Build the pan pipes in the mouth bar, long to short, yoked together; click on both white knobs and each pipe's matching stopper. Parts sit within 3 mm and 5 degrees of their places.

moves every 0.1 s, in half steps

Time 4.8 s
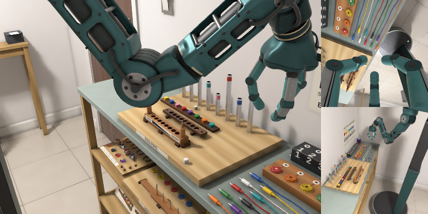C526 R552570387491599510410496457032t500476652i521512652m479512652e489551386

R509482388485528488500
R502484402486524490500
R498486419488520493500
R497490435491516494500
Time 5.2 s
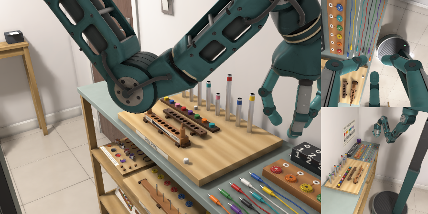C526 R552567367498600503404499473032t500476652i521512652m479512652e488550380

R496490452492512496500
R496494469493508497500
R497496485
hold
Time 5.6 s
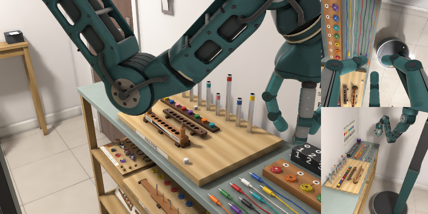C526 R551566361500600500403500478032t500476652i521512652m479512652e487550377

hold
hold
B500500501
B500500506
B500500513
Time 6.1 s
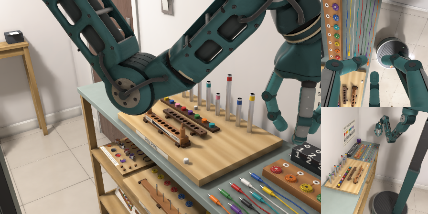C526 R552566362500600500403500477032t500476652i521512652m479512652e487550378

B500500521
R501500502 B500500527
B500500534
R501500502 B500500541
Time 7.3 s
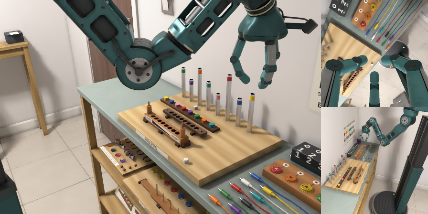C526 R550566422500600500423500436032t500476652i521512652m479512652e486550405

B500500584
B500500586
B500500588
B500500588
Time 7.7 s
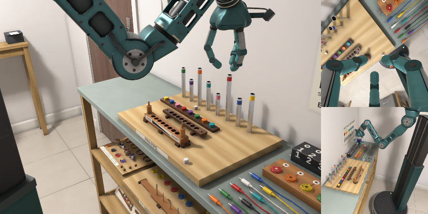C526 R538566452500600500441500419032t500476652i521512652m479512652e480550420

B500500589
B500500589
B500500589
B500500587
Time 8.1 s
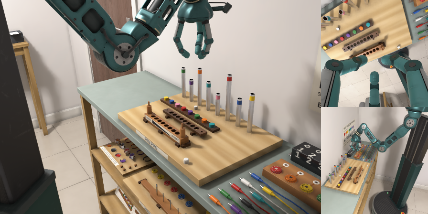C526 R519566479500600500464500407032t500476652i521512652m479512652e471550433

B500500585
B500500582
B500500579
B500500574
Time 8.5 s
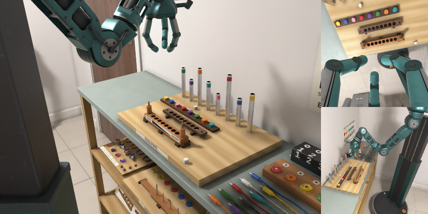C526 R495566498500600500486500401032t500476652i521512652m479512652e459550442

B500500570
B500500566
B500500560
B500500555
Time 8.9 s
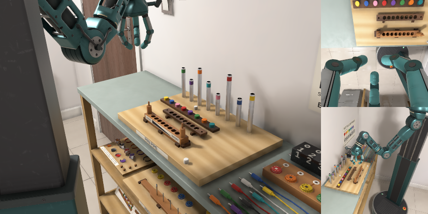C526 R474566509500600500505500400032t500476652i521512652m479512652e448550448

B500500549
B500500542
B500500535
R502500499 B500500529
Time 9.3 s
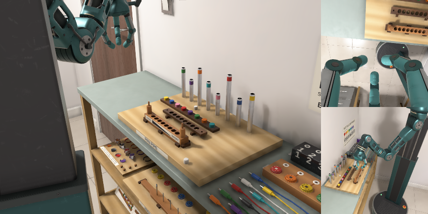C526 R459566514500600500516500401032t500476652i521512652m479512652e440550450

B500500522
B500500514
R503500500 B500500507
B504500502
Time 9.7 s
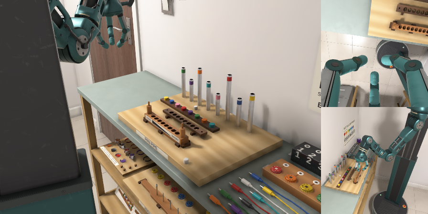C526 R455566515500600500520500402032t500476652i521512652m479512652e438550451

B515500500
B528500499
B541500499
B552500499
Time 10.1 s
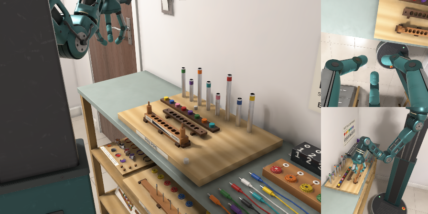C526 R452566526500600500520500402032t500476652i521512652m479512652e435550461

B560500500
B565500500
R500500500 B566500500
B564500499
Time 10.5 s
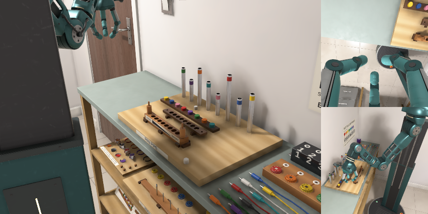C526 R443566553500600500520500402032t500476652i521512652m479512652e426550485

B560500499
B553500500
B543500500
B530500500
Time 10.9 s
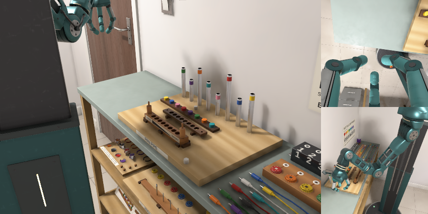C526 R436567573500600499520499402032t500476652i521512652m479512652e419550506

B517500500
B505500498
B500500491
B499500481
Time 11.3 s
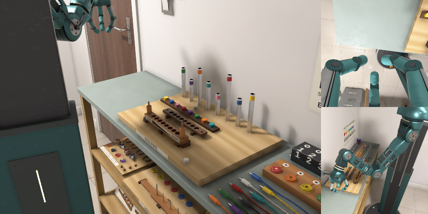C526 R438566574500600500518500402032t500476652i521512652m479512652e419550510

B500500471
R501502504500502500500 B500500461
B500500452
B500500444
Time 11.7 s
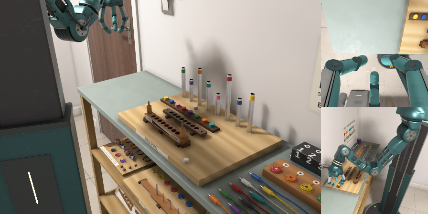C526 R452566569500600500506500400032t500476652i521512652m479512652e425550508

B500500437
B500500431
R501500499 B500500425
B500500421
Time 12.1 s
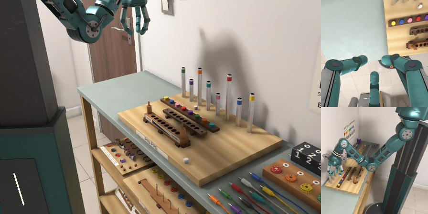C526 R476566557500600500485500401032t500476652i521512652m479512652e436550503

B500500417
B500500415
R501498498 B500500414
B500500415
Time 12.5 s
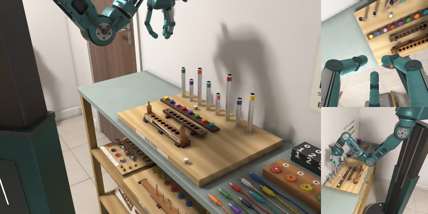C526 R501566536500600500462500408032t500476652i521512652m479512652e449550494

B500500417
B500500420
B500500424
B500500429
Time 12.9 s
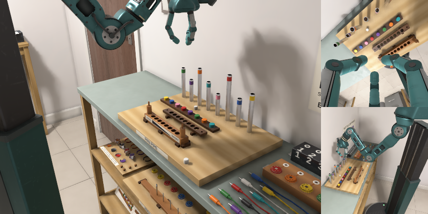C526 R518566512500600500442500418032t500476652i521512652m479512652e458550483

B500500435
B500500442
B500500451
R498500502 B500500460
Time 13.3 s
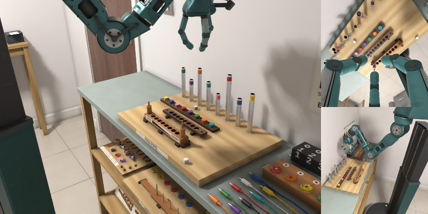C526 R527566493500600500430500429032t500476652i521512652m479512652e463550473

B500500469
B500500479
R500500502 B500500489
R500500504
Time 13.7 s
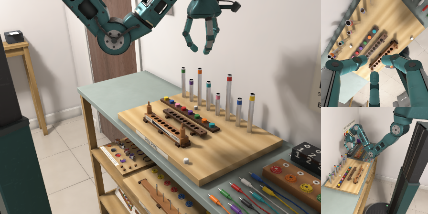C526 R529566487500600500426500433032t500476652i521512652m479512652e465550469

hold
hold
hold
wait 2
E491499
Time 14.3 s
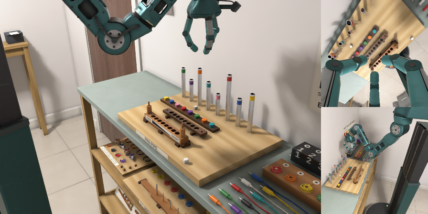C526 R529566488500600500426500433032t500476652i521512652m479512652e465550469

E469498
E437495
E404493
E375491
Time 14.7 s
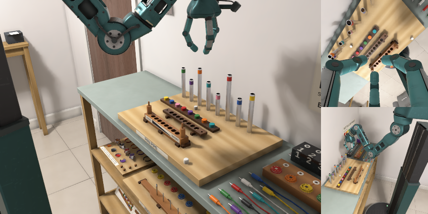C526 R529566488500600500426500433032t500476652i521512652m479512652e465550469

E357490
E351489
E359490
E379491
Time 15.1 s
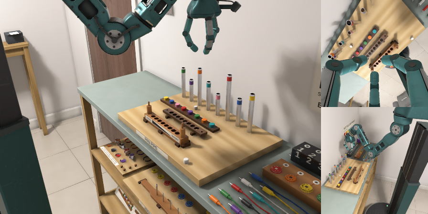C526 R529566488500600500426500433032t500476652i521512652m479512652e465550469

E410493
E446496
hold
hold
